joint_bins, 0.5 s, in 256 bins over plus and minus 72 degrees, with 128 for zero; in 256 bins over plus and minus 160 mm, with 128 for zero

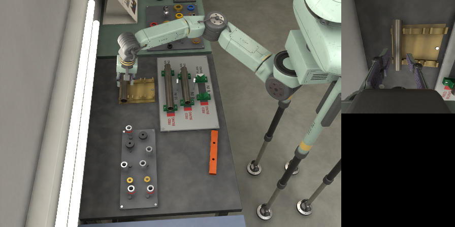R joints 50 104 -91 74 -87 87 -65, 859 -165 80, 17 -14 -98, -99 0 -17, 44. Torso joints 619. Base. Camera 717 838 1165, -3 -60 -80, -100 6 -1

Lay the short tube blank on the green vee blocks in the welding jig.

126 127 127 124 128 127 127 93 128 128 128 128
